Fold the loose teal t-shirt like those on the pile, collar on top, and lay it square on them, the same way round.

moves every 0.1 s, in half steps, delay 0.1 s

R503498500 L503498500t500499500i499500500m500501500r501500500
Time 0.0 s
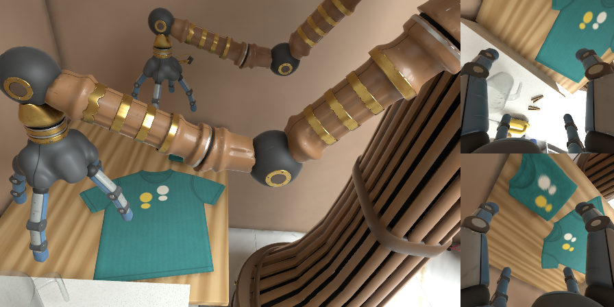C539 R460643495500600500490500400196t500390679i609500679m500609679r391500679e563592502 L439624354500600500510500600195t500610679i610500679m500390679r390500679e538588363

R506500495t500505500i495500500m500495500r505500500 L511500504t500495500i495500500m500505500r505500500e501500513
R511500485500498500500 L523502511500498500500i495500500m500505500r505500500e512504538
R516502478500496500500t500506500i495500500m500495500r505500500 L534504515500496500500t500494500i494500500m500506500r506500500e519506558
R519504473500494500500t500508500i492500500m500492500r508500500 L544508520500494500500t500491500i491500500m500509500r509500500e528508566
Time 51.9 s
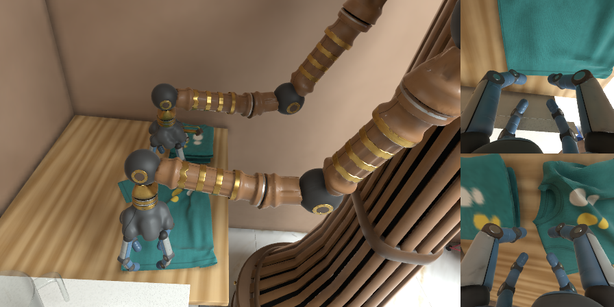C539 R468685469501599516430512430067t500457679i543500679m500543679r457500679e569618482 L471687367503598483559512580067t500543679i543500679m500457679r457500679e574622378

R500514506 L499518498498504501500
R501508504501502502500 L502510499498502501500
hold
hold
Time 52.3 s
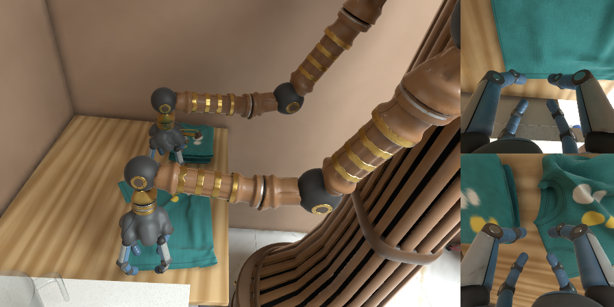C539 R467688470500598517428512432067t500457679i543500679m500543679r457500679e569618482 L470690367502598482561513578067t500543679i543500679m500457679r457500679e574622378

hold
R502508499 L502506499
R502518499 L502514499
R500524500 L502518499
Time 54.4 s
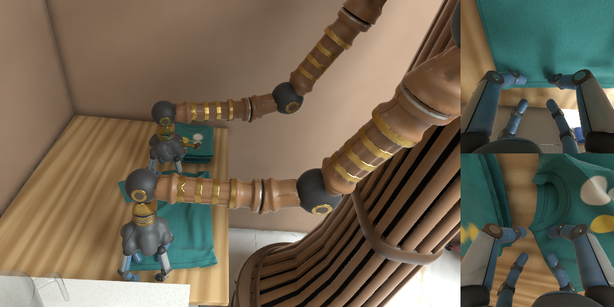C539 R467699469500599517428512432067t500457679i543500679m500543679r457500679e568618482 L470700366502599483562511578066t500543678i543500678m500457679r457500679e573622378

R501502502 Lt500502501i501501501
hold
Li502501501
Ri501500501
Rm500501501
Rt500502500i499500501m500499501r502500500 Lt500499501i499500501m500502500r502500500
R502502499t500503499i497500499m500497499r505500498 L503502500t500497499i495500499m500507498r507500498
R502502496t500507498i492500498m500492498r510500497 L503502503t500492497i487500496m500514495r514500495
R502502496t500503500i496500500m500496500r503500500 L503504503t500487495i482500493m500520492r519500493
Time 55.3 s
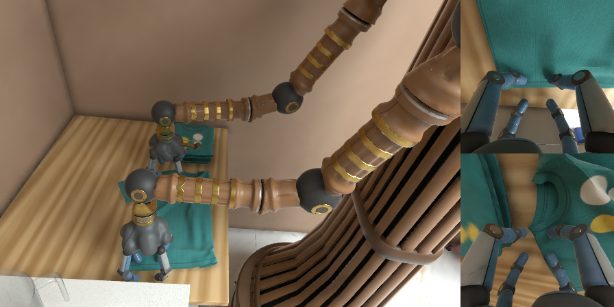C539 R467699469500599517428512432063t500459679i541500678m500541678r460500678e568618482 L470700366502599483562511578060t500541678i540500678m500461678r461500678e573622378

R502500496t500502500i498500500m500498500r502500500 L501502504m500515494
R503500495t500499501i502500501m500502501r498500501 L501500504t500493498i491500497m500509497
R503500495t500504501i498501501m500498501r503500501 L501500504t500496499i495500499m500505499r505500499
R502500496 L501500504t500497500i496500500m500503500
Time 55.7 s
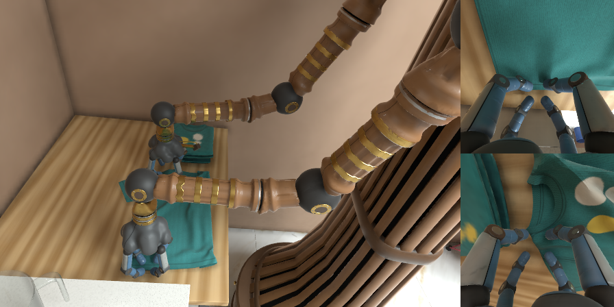C539 R467700468500599517428512432056t500462679i537499678m499537678r463500678e568617481 L470700367503598483562512578031t500529674i524500672m500478672r477500672e573622378

R501498502t500505500i498501501m501498501r504500500 L502498499t500506505i509500507m500489507r490500507
Rt500501500r501500500 Lt500505505
Rt500505498i494500498m501494498r507500498 Lt500504502i504500503m500496503r496500503
R503500500t500509496i488500495m500488495r513500495 Lt500496498i491500496m500510496r510500496
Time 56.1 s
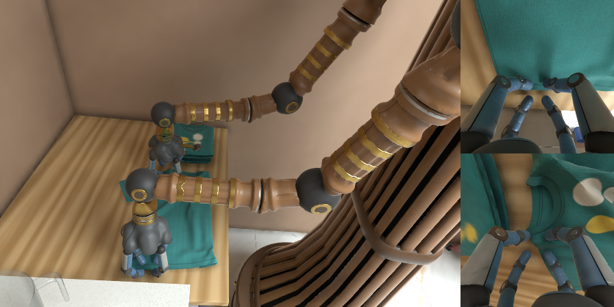C539 R467700468500599517428512432049t500466679i535500678m500535679r466500679e568617481 L470700367502599483562512578040t500530677i529500678m500470678r470500678e573621378

Rt500512495i485500494m500485494r516500493 Lt500491496i484500492m500518492r517500492
Rt500505498i494500498m500494498r506500497 Lt500493498i488500495m500512495r512500495
Rt500493503i508500504m500508504r491500504 L503498500t500498500i496500499m500504499r504500499
Lt500509505i516500507m500483507r484500507
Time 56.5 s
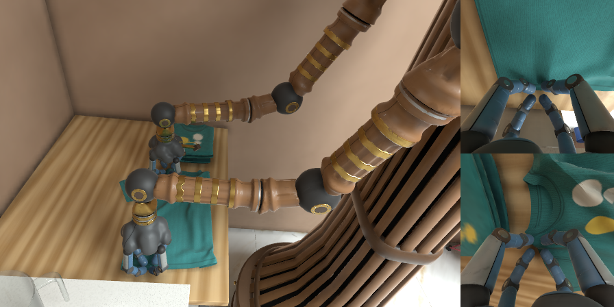C539 R467700468500598517428512432027t500476675i523500674m500523674r479500673e568617481 L470700367502598483562512578018t500523674i515500672m500485672r484500672e573622378

Rt500493503i508500504m500508504 Li517500507
Lt500507503
Lt500505502
Lt500505502i504500502
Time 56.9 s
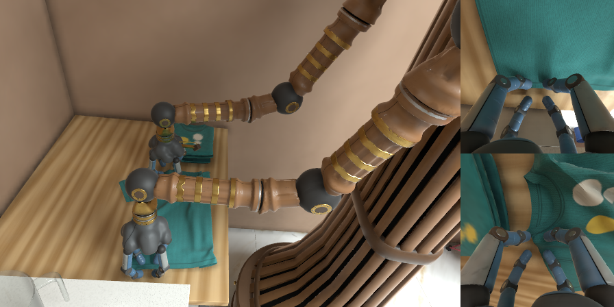C539 R467700468500598517428512432045t500468679i532500679m500532679r468500678e568617481 L470700367502599483562512578041t500529678i529500678m500469678r469500678e573622378

Lt500505502i504500501
Lt500506502i505500502
Li505499502
L503496500t500506502i505499502
L503492500t500508502i507499501m500497500r497500500
Ri501500501 L503490500t500512501i512499501m500492500r492500500
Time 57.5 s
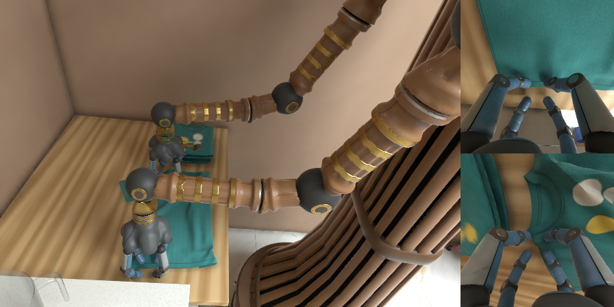C539 R467700468500598517428512432045t500468679i532500679m500532679r468500678e568617481 L470699367502599483562512578047t500535679i533500679m500468679r468500679e573622378

Rm500501501 L503492500t500504500i503500500m500497500r497500500
L503494500t500503499i504500499m500494500r494500500
Lt500504499i505500499m500492500r491500500
Ri502500500 L502498499m500492500
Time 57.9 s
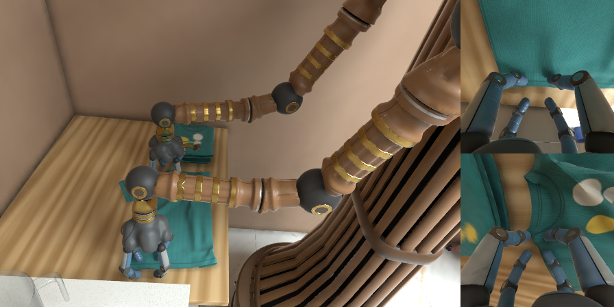C539 R467700468500599517428512432045t500468679i532500679m500532679r468500678e568617481 L470698367502599483562512578060t500542679i540500679m500461679r462500679e573622378

hold
Rm500502500
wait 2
Rt500501500i500500501m500500501
hold
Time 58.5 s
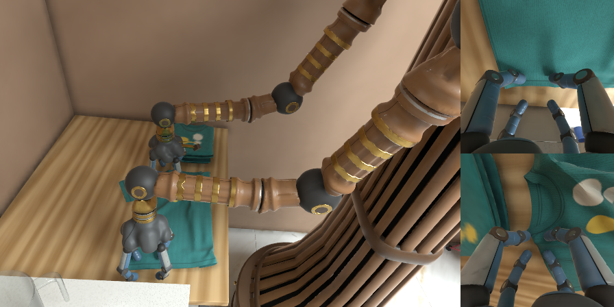C539 R467700468500599517428512432044t500469679i532500679m500532679r468500678e568617481 L470698367502598483562512578072t500546679i545500679m500455679r454500679e573622378

R503502500i499500500
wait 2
R501500502
Rt500503500i497500500m500497500r503500500
Rt500503499i496500499m500495498r504500499
Rt500501500i499500500m500498500r501500500 L503498500
R503502500t500502499i498500499m500497499r502500499
Rt500505498i493500497m500493497r506500497
